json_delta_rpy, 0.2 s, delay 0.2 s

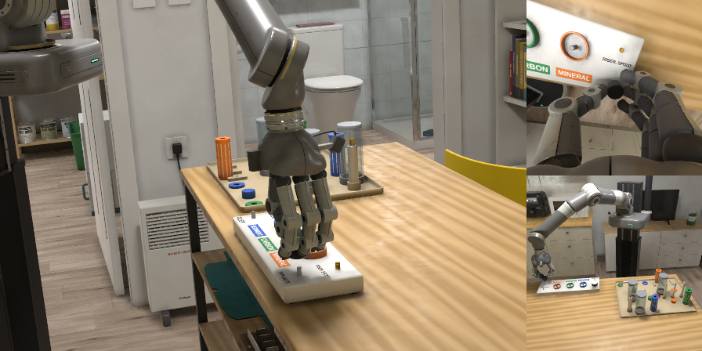R 669 -343 92, 4 -5 -100, 63 -77 7, 25, tips 0 -23 176, 30 18 177, 0 25 179, -30 18 177. Base. Camera 951 -1618 534, -24 94 -25, 97 23 -7

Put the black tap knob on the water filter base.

{"arm": {"position": {"x": 0.1, "y": -0.1, "z": -10.5}, "grip": 0.07}}
